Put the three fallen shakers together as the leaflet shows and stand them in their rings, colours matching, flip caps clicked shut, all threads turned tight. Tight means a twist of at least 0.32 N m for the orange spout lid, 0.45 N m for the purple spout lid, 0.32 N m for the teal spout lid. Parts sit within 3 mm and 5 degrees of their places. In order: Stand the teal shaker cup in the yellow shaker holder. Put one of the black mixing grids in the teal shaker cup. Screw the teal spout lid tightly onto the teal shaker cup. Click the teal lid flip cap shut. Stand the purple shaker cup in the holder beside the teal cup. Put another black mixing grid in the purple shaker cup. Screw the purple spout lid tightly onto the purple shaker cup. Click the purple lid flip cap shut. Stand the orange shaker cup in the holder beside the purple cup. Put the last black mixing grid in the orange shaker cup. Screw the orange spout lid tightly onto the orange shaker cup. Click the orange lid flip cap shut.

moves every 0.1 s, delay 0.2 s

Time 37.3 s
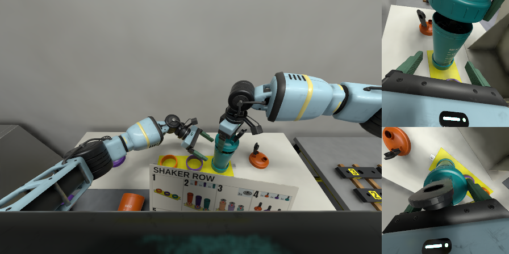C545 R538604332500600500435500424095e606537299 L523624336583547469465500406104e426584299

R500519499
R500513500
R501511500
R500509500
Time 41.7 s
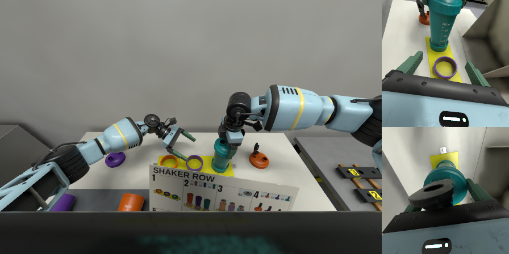C545 R539612331500600501513501401095e607544299 L500624336583547469465500406104e409584294

R500501500500446500500
R499500501500442500500
R499501500500442500500
R500501500500442500500
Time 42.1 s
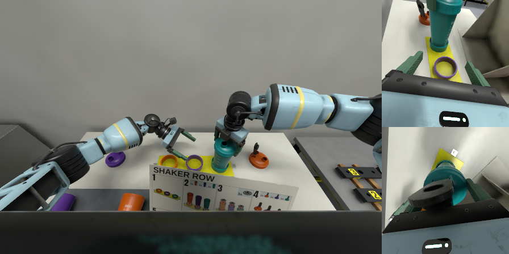C545 R539612331500600501574500433095e607543299 L500624337583547469465500406104e409584294

R500500500500442500500e500497500
R500500500500442500500
R500500500500442500500
R500500500500442500500
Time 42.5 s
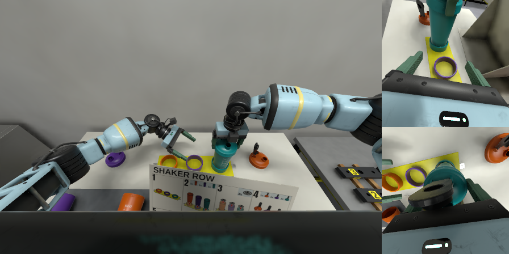C545 R538612331500600500599500513095e606543299 L500624337583547469465500406104e409584294

R500500500500442500500e499498500
R500501499500441500500
R499500500500441500500
R500501500499442500500
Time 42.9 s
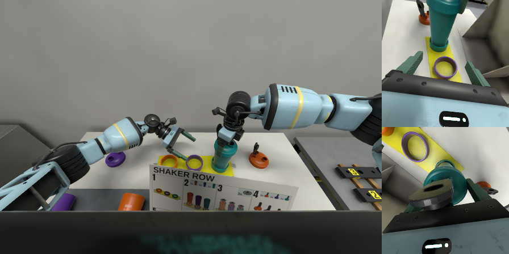C545 R538612332500600500554500584095e606543299 L500624337583547469465500406104e409584294

R500500500500443500500e499498501
R500500499500450500500
R500500499500460500500
R500504500500474500500
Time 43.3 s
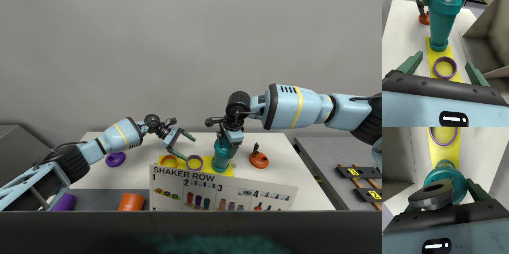C545 R538612331500600500472500596095e606543299 L500625337583547469465500406104e409584294

R500508500500486500500
R500510500500496500500
R500510500500506500500
R500510500500519500500
